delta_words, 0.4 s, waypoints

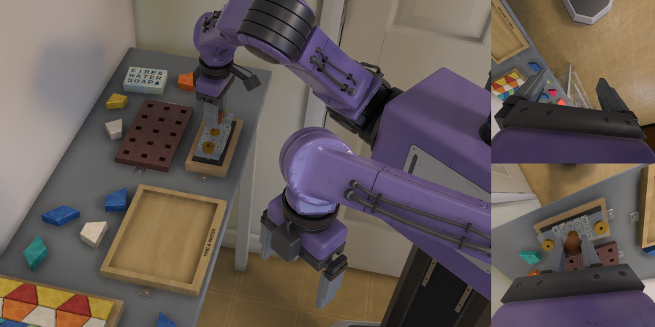R -23 877 1006, 0 100 0, -37 0 -93, 32. L 105 694 479, 0 100 0, 68 0 -73, 94. Camera 973, 4 71 70, 100 -5 0

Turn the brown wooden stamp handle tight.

R right 0 tipaway 1 cw 60 close 5 L right 0 tipaway 0
